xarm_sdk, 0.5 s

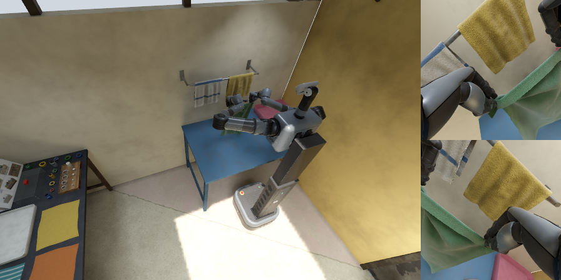R 566 5 444, 17 1 -98, 98 8 17, 0, tips 15 38 124, 24 49 125, 6 50 126, -13 47 121. L 567 212 445, 17 -2 -98, -98 10 -17, 0, tips 15 -36 123, 24 -52 125, 6 -51 125, -13 -47 121. Base. Camera -576 883 1469, 60 -26 -75, -35 -94 5
right.set_servo_cartesian([566.5, 5.0, 443.6, 170.1, 0.2, 94.4])
right.set_gripper_position(0)
right.move_thumb(15.5, 38.3, 123.7)
right.move_index(23.7, 49.5, 124.6)
right.move_middle(5.6, 49.8, 125.7)
right.move_ring(-12.6, 47.4, 121.2)
left.set_servo_cartesian([566.8, 212.1, 445.0, -170.0, -0.2, -95.9])
left.set_gripper_position(0)
left.move_thumb(15.0, -36.1, 123.2)
left.move_index(23.9, -51.8, 125.4)
left.move_middle(5.6, -50.8, 125.5)
left.move_ring(-12.6, -47.3, 121.1)
base.move(0.0, 0.0, 0.0)

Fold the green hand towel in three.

right.set_servo_cartesian([566.2, 3.9, 473.0, 170.0, 0.2, 94.5])
right.move_thumb(22.7, 78.1, 101.4)
right.move_index(21.8, 26.2, 112.1)
right.move_middle(5.6, 35.5, 117.7)
right.move_ring(-13.1, 47.3, 121.2)
left.set_servo_cartesian([565.9, 212.3, 474.4, -170.0, -0.2, -95.9])
left.move_thumb(22.7, -76.1, 101.5)
left.move_index(21.8, -24.0, 111.1)
left.move_middle(5.6, -36.6, 117.1)
left.move_ring(-12.7, -47.2, 121.1)
